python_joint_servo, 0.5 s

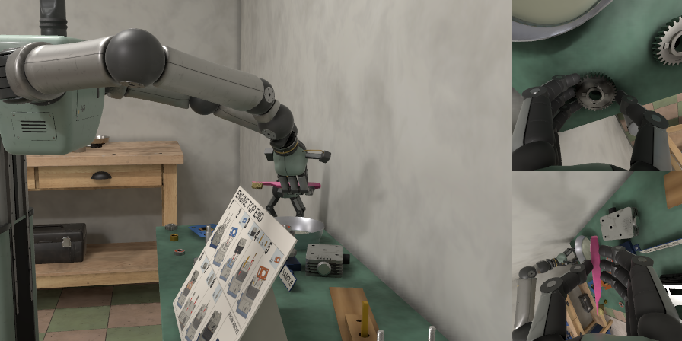R joints 99 41 -111 92 -29 15 -102, 669 -66 248, 30 65 -69, -20 -67 -72, 7, tips 0 -14 144, 23 11 145, 0 11 145, -23 10 146. L joints 79 30 -116 31 -64 21 80, 649 447 18, 1 0 -100, -95 31 -1, 57, tips 0 36 144, 23 -32 146, 0 -39 147, -23 -30 146. Torso joints 784. Base. Camera 581 -1436 512, -2 99 -17, 100 2 1
right.servo_j([1.732, 0.716, -1.931, 1.600, -0.507, 0.266, -1.774])
right.gripper.move(0.007)
right.move_thumb(0.000, -0.014, 0.144)
right.move_index(0.023, 0.011, 0.145)
right.move_middle(0.000, 0.011, 0.145)
right.move_ring(-0.023, 0.010, 0.146)
left.servo_j([1.386, 0.522, -2.024, 0.542, -1.117, 0.366, 1.397])
left.gripper.move(0.057)
left.move_thumb(0.000, 0.036, 0.144)
left.move_index(0.023, -0.032, 0.146)
left.move_middle(0.000, -0.039, 0.147)
left.move_ring(-0.023, -0.030, 0.146)
torso.move(0.784)
base.move(0.000, 0.000, 0.000)

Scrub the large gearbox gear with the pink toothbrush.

right.gripper.move(0.000)
right.move_thumb(0.000, 0.019, 0.124)
right.move_index(0.023, -0.009, 0.135)
right.move_middle(0.000, -0.011, 0.134)
right.move_ring(-0.023, -0.011, 0.135)
left.servo_j([1.389, 0.538, -2.006, 0.579, -1.121, 0.340, 1.408])
left.gripper.move(0.042)
left.move_thumb(0.000, 0.016, 0.140)
left.move_index(0.023, -0.023, 0.145)
left.move_middle(0.000, -0.020, 0.144)
left.move_ring(-0.023, -0.024, 0.145)
